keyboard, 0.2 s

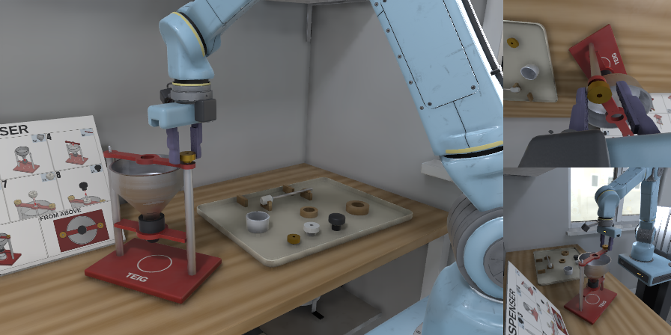R -100 190 694, -1 100 0, -65 -1 -76, 37. Base. Camera 441, 0 30 95, 100 -1 0

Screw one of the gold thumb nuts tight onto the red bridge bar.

-
